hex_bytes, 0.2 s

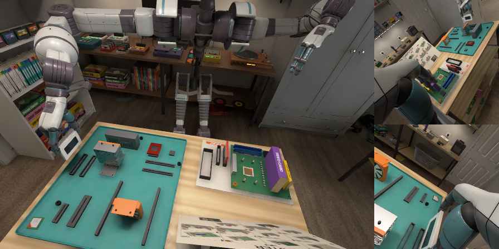R -428 526 459, 0 100 -1, -16 0 -99, 65, tips 22 -2 154, 21 113 155, 9 56 79. L 537 309 783, 0 100 0, 62 0 78, 119, tips 21 12 152, 34 -127 155, 9 -129 155. Base. Camera 694, 4 67 74, 100 -7 0

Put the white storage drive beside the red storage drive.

93F79F61680080080093C800800800800800800800800800800800800800800800000800800800800800800800800800800800800
